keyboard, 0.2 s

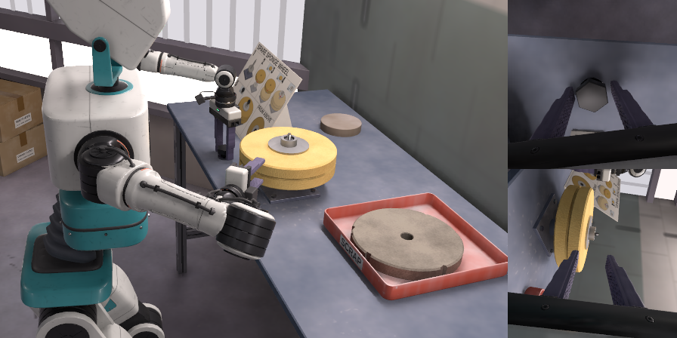R 42 734 1376, 36 9 93, 4 -100 8, 46. L -59 893 1804, 0 100 0, -52 0 86, 62. Base. Camera 913, 2 47 88, 100 -4 0

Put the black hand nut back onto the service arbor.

L> x27
